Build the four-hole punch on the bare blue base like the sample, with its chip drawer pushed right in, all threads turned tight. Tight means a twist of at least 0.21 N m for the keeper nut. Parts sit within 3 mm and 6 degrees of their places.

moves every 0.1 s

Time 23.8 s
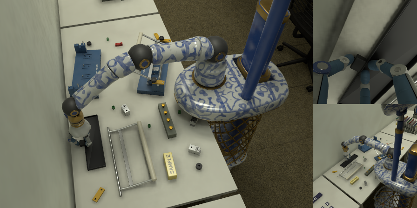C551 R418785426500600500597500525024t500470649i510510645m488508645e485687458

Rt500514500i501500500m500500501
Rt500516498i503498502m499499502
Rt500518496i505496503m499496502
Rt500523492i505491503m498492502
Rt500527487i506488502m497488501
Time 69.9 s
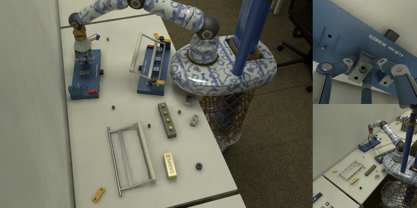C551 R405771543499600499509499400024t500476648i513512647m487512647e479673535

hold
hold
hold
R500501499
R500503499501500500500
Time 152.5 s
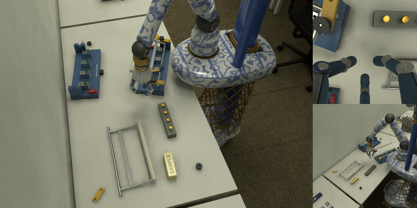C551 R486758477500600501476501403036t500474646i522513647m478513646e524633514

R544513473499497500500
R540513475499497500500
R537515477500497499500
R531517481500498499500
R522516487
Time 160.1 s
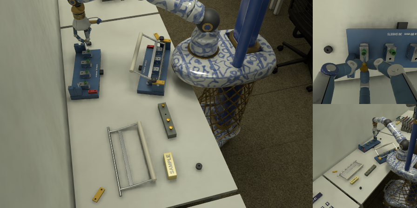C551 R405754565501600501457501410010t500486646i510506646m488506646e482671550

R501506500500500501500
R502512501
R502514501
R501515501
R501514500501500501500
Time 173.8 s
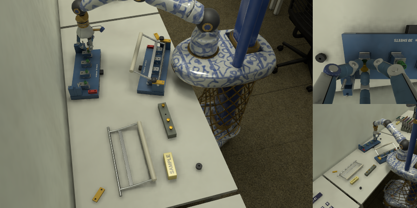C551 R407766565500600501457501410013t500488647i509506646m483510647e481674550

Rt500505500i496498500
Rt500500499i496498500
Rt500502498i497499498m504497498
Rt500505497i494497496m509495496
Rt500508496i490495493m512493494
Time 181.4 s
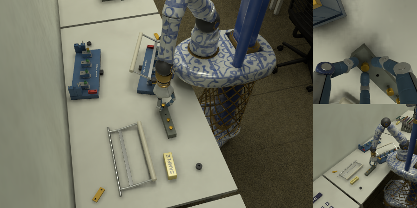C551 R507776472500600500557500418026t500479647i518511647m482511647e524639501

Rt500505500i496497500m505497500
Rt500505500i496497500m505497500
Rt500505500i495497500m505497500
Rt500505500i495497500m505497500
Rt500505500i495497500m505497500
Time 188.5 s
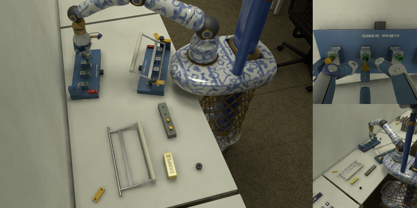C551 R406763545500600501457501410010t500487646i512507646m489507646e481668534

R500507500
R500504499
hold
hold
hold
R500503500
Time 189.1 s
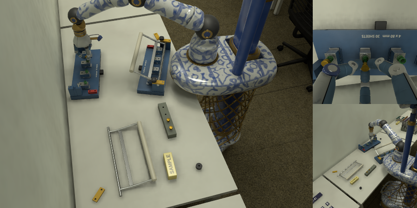C551 R406765545500600501457501410010t500487646i512507646m489507646e480669534

R500507500
R500508500
R500507501
R501504500
hold
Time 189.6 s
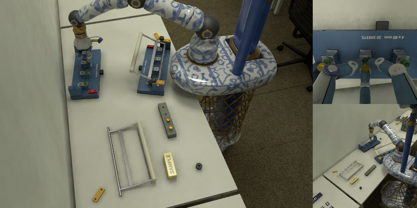C551 R406768545500600501457501410010t500487646i512507646m489507646e480671534

hold
Rm513492493
Rt500508496i489494494m510494494
Rt500503499i496498499m503498499
Rt500499500i501500500m500501500
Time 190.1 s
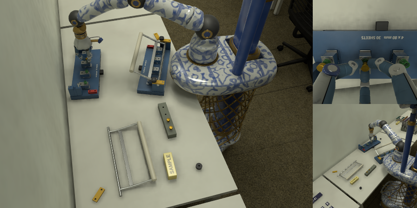C551 R407768545500600501457501410012t500486647i513507647m488507647e480671534

Rt500499500i501500500m499501500
Rt500498499i502501499m499501499
Rt500498499m498501499
Rt500494500i505503500m494503500
Ri505503500m494503500
Rt500495501
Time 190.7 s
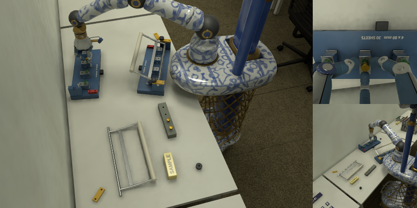C551 R407768545500600501457501410025t500480646i518510646m483510646e480671534

hold
R500498501
R500491501
R500484500
R500481499
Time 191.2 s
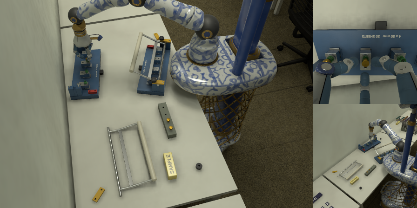C551 R406764545500600501457501410028t500478647i519511646m481511646e480669534

R500481500
R500488500
hold
hold
hold
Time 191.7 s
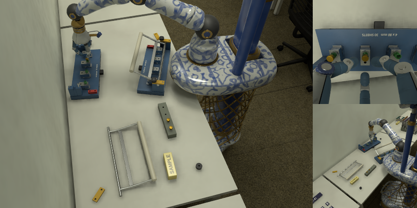C551 R406759545500600501457501410028t500478647i519511646m481511646e482667534

R513499484500496500500t500497500i502502500m497502500
R526498467500492500500t500496500i503502500m496502500
R532497459500490500500
R533500460500489500500
R534502460500489499500
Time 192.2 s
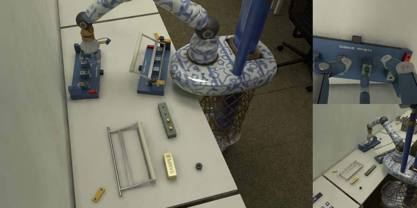C551 R421759527499600501473501404035t500474647i522513646m478513646e489654526

R535502460500490499500
R535502461499490499500
R536502461499489499500
R536502462500489500500
R538502462500489500500
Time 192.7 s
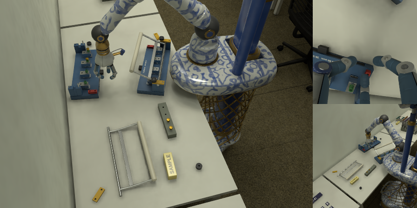C551 R441761505499600500493500400036t500474647i522513646m477513646e499644518

R538502464500489499500
R538502465500490499500
R540502465500490499500
R540502466500489499500
R540503467500489499500
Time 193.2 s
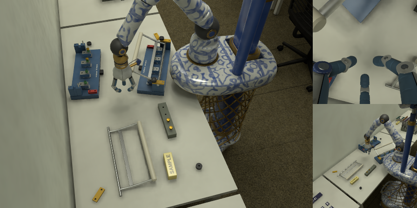C551 R463762485499600501514501401036t500474647i522513646m477513646e509638510

R540503467499489500500e518494484
R541502468499489500500
R542502469500489499500
R543503469500489499500
R543502470500489499500
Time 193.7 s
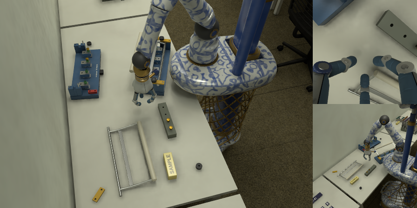C551 R486764467499600500535500406036t500474647i522513646m477513646e519634501

R543502471500488500500
R543503472500488500500
R541504474500489499500
R537506476499490499500
R530510481499492499500
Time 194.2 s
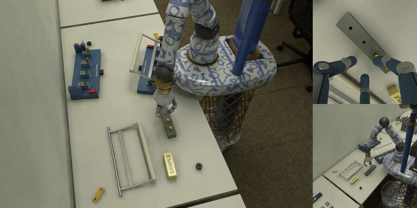C551 R508766453499600500553500415036t500474647i522513646m477513646e527634493

R523512487500494499500
R512507493500497500500
R503502498
hold
hold
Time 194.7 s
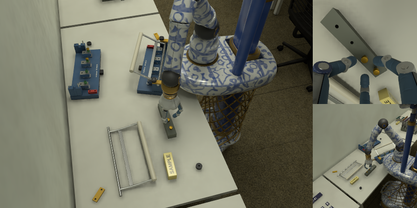C551 R513769450500600500557500418036t500474647i522513646m477513646e529636488

R500508500
R500516501
R499517501
R499512501
R500506501
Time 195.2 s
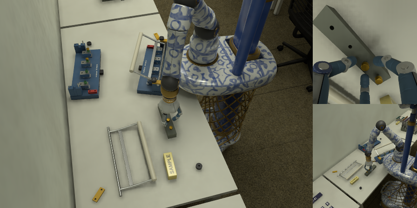C551 R513776450500600500557500418036t500474647i522513646m477513646e526640484

R500502500
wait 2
Rt500503500i498499500m502499500
Rt500505500i496498500m504498500
Rt500505500
Rt500505500i496498500m504498500
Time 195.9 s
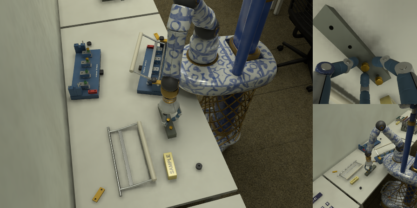C551 R513776450500600500557500418030t500478647i520512646m480512646e526640484

Rt500505500i496498500m504498500
Rt500505500i496498500m504498500
Rt500505500i496498500m504498500
Rt500505500i496497500m504498500
Rt500505500i496497500m504498500
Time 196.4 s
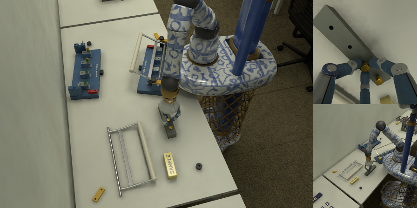C551 R513776450500600500557500418016t500486647i514509646m485509647e526640484

Rt500505500i496497500m504497500
Rt500501500i499499500m500499500
Rt500505497i494497497m505497497
Rt500509495i489494494m511494494
Rt500512493i486492491m514492491
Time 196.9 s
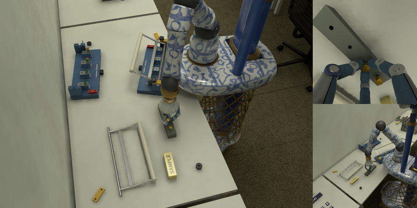C551 R513776450500600500557500418011t500488647i512508647m488507646e526640484

R500499500t500511494m513492492
R500494500
R500488500t500510495
R500485500t500507497i491494495m509496496
R500484500
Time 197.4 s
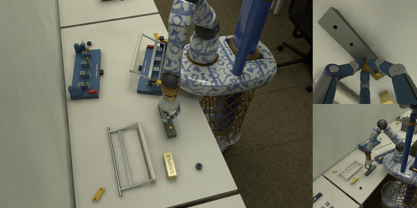C551 R513771450499600500557500418011t500488646i512507646m488507646e527638487

R500482500
R500481500i491494495m509495495
R500488500
R500496500
hold
hold
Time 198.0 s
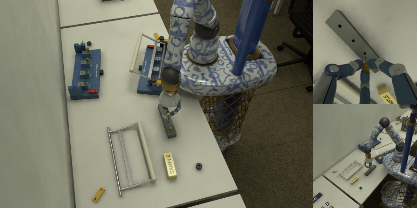C551 R513765450499600500557500418011t500488647i512507646m488507646e530634492

R481497512500505500500
R463495524500510500500
R457494528500512499500
R456493528500512500500
R457493528500512501500
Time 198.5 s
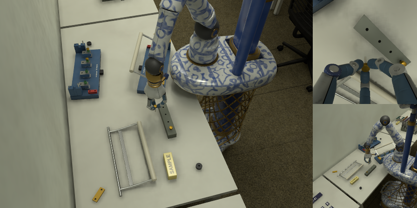C551 R495762462500600500542500409011t500488647i512507646m488507646e523633499

R458494528500512500500
R458494528500512500500
R457493529500512500500
R458493529501512501500
R458494529501512501500e487505507
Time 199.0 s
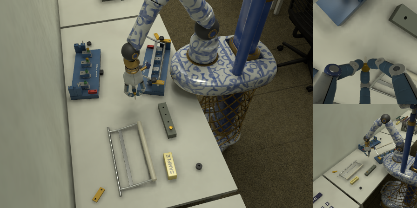C551 R471759478500600500520500402011t500488647i512507646m488507646e516634508

R459494529500512500500t500509495i489494494m510494494e486506507
R458494529500512500500
R458494530500512501500
R458494530500512501500i489493494
R459494530500512500500
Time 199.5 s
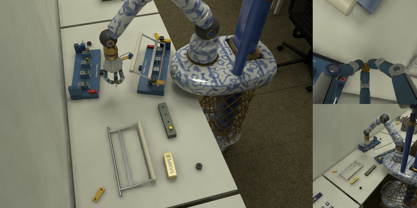C551 R448755494501600500497500400010t500489646i512507646m488507646e506639513

R460494530501512500500
R460494530501511501500
R460494531500511501500
R460494531500512501500
R460494531500512501500
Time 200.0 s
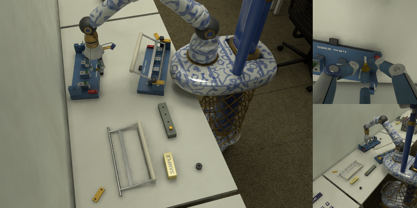C551 R426752512501600500474500403010t500489646i512507646m488507646e495648518

R462496530500511501500t500510495i488492492m512493493
R467499527500510500500i487492492
R473504522500508500500
R481507516500506501500
R490505509
